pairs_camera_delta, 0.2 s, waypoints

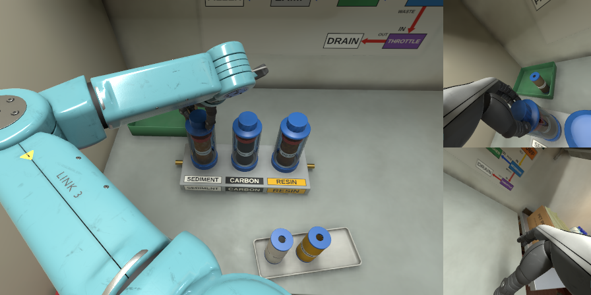R 523 119 407, 2 58 82, 53 -70 48, 96, tips 15 -12 123, 21 106 124, 4 106 125. L -51 -68 605, 3 58 82, 74 54 -41, 43, tips 14 -18 124, 21 -76 126, 4 -75 125. Base. Camera 671, -2 -58 -82

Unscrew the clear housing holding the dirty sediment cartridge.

R: position x=+0 y=+0 z=+0 | L: position x=-1 y=+0 z=+0 rotation rx=+0.5 ry=+12.7 rz=+18.0 grip=+8 thumb thumb_x=+1 thumb_y=+4 thumb_z=+0 index index_x=+0 index_y=-4 index_z=+0 middle middle_x=+0 middle_y=-4 middle_z=+0 | base forward=+0 left=+0 turn_left=+0.0
